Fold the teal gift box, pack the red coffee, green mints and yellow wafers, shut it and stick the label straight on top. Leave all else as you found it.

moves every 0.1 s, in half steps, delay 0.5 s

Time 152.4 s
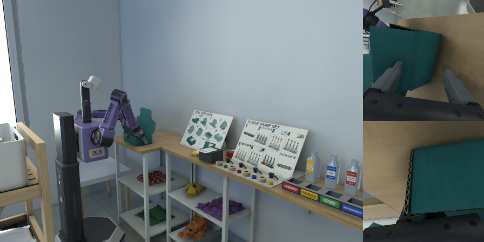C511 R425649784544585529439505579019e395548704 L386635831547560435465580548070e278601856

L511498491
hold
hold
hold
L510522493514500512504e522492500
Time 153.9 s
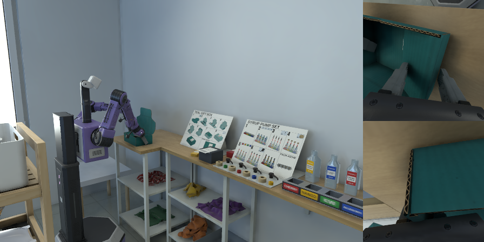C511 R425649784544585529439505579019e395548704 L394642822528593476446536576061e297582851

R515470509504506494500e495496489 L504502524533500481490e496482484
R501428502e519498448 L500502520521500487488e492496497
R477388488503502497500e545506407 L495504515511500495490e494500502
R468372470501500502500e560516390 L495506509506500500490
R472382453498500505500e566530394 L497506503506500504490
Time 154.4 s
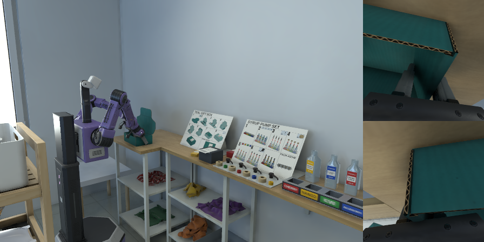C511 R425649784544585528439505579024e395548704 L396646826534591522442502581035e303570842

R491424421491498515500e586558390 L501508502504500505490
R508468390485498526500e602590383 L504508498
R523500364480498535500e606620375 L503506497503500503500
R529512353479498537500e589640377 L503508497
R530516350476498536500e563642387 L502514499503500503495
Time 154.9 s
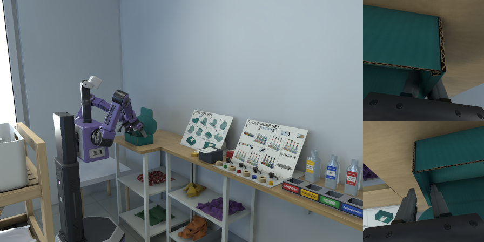C511 R423629781546584529441505581030e404551686 L396645830543584534442498581016e300569842

R527516358477496534500e532628402 L500522500
R518512403482496525500 L500528500
R510508452 L500534500
L500536500
L500536500502500504510
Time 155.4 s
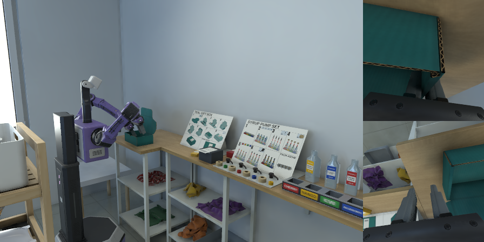C511 R424623758530593521439502579030e422570664 L396645829543584535441496581013e301568841

L499538503
L502522510
R501500502 L498520510
hold
L501520508502500499491
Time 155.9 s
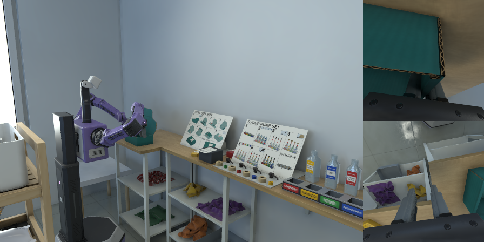C511 R428625739514598511438500578030e425587651 L396646829544583535441497581015e302569841

L503518507502500499495
hold
L503514507504500498511
L503498507
L505480507503500497500
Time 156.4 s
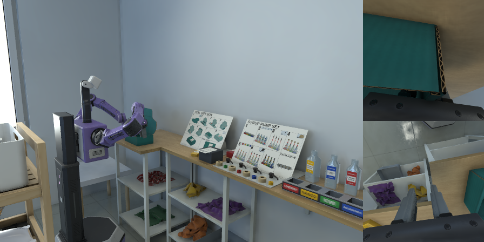C511 R428625738514598511438500578030e425587651 L395648829541584534442495581024e302569841

L504478505
hold
L499494498
hold
hold
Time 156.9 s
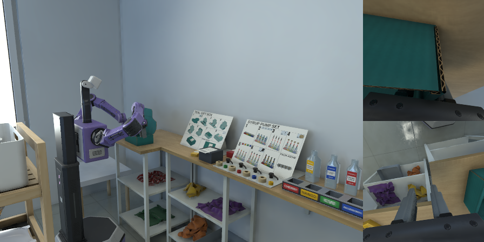C511 R428625739514598511438500578030e425587651 L395648830540585535442494581030e302568841

hold
hold
R499500498 L497500499
R497498497 L497500499
hold
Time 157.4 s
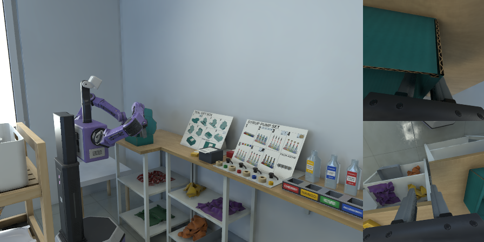C511 R428625739514598511438500578030e425587651 L396646830542584535442495581030e301568840

hold
hold
hold
R502498499 L500496500
R500488500e502490499 L500488500e499492503
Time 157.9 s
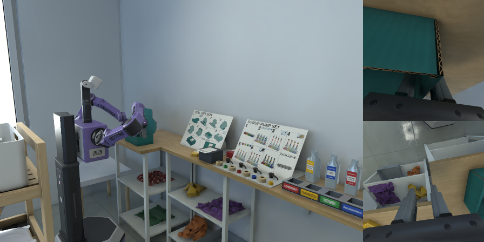C511 R428624739514599511438500578030e425587651 L395646830542584535442495581030e301567840

R500476500e502478499 L500474500e500478504
R500462500e502462499 L498462501e502462504
R500452500e499452498 L498452501e500452500
R500442500e498446501 L499442498e497448497
R500442500e498448501 L499442498e497448497
R500442500e498448501 L500442500e497450499
R498450501e500450500 L500450500e500452500
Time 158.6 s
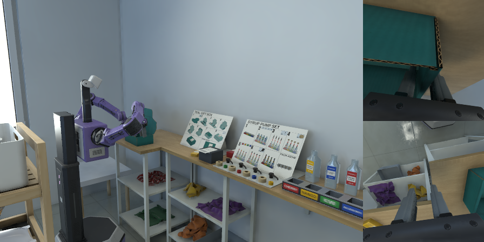C511 R428621738514598511438500578030e425583651 L395642830542584535442495581030e301564841

R498452501e500452500 L500452500e500452500
R500454500e500452500 L500452500e500452500
R500454500e499452498 L500454500e500452500
R500452500e499452498 L500452500e500452500
R499454498e500454500 L500454500e500452500
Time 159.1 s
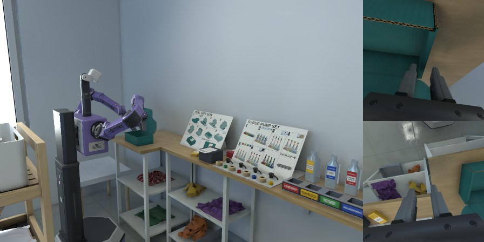C511 R428609738514598511438500578030e425571651 L395630830542584535442495581030e300552840

R500452500e500454500 L500452500e500452500
R500454500e500454500 L500454500e500454500
R500454500e500454500 L500454500e500454500
R500454500e500454500 L500456500e500454500
R500456500e500456500 L500456500e501454502
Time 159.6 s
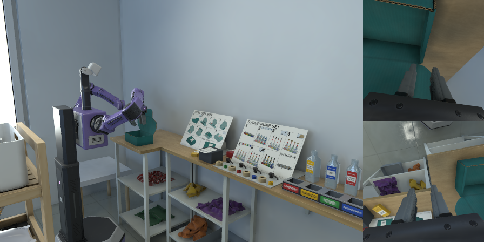C511 R428598738514598511438500578030e425560651 L395619830542584535442495581030e300541840

R500456500e500454500 L500456500e501454502
R498454501e500454500 L500454500e500452500
R498454501e500454500 L500454500e500452500
R500456500e502456499 L498456501e501454502
R500464500e501458497 L498464501e504456505
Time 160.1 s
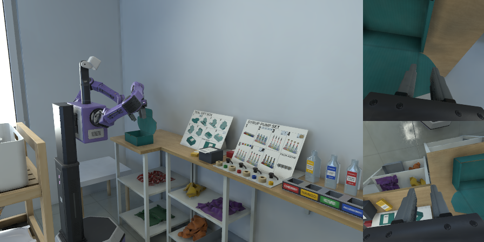C511 R428588738514598511438500578030e425552651 L395609830542584535442495581030e300533840

R500476500e501470497 L500476500e505468502
hold
hold
hold
hold
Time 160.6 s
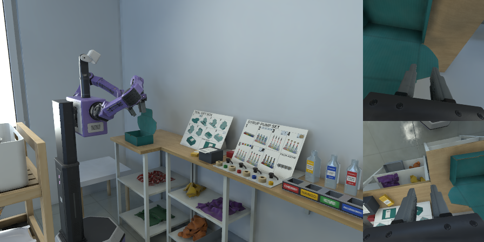C511 R428577738514598511438500578030e425539651 L395598830542584535442495581030e300520841

R507502497500500500540 L491494499498500501500
R545522488503496497540 L448474500489498511500
R586546477507492495529 L402452498481496521500
R615564469508488494500 L370436496473494529500e376528515
R622570466508486492500 L360432492469494530500e381560527
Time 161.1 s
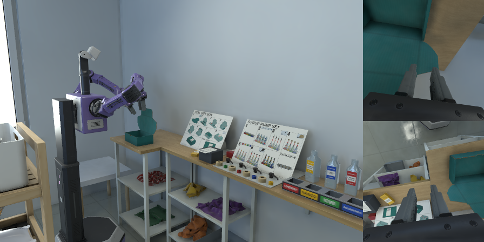C511 R428575738514598511438500578030e425538650 L395596830542584535442495581030e301518841

R626572464508486492500 L358432493468494533500e397582533
R627570466507488491500 L366436496470496532500e418586528
R627570466507488491500 L409456500480498524500e452556516
R627570466507488491500 L454478500e481524506
R629572465507486491500 L488494498
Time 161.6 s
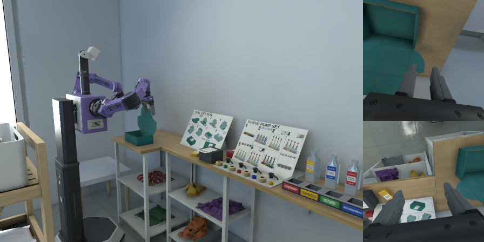C511 R446585734515597516432498574080e426551644 L375585829528593524440498580030e280523843

R630572462509486490500
R629572465509486490500
R627570466509488490500
R625568467509488490500
R627568466509488490500
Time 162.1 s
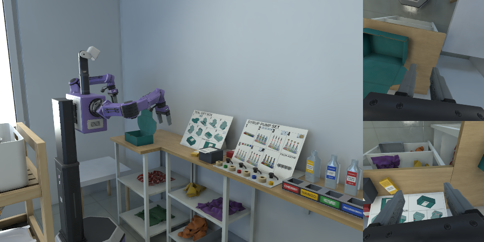C511 R472599727518596522426498567080e424560641 L356577829515598510438501579030e269535847

R629568465509486490500
R622564466507488491500
R584544478506492493500
R542520491
hold
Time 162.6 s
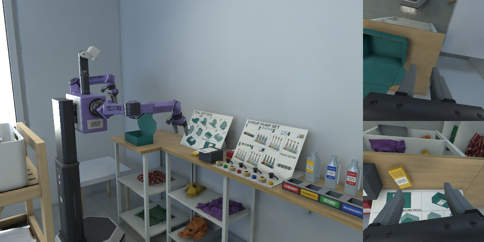C511 R500616719520593531419498559080e427559644 L356577829514598511438500579030e269535847

hold
hold
hold
hold
hold
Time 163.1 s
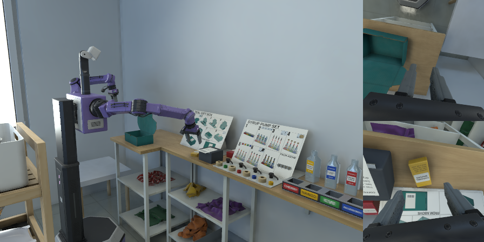C511 R520627714521591536415499553080e435558656 L357577829514598511438500579030e269535847

L501500502
hold
hold
L500500500
hold
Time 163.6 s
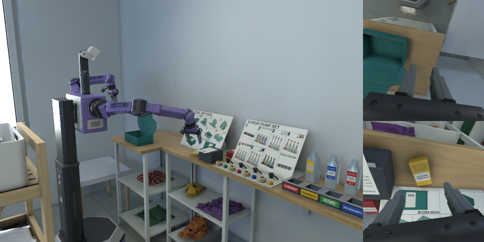C511 R520627714522591536415500553080e435558656 L357577829514599511438500579030e269535847

hold
R504538498500498500483
R507574497
R507596497500498500500e515532524
R507590497e514536522
R503578497
R501562497
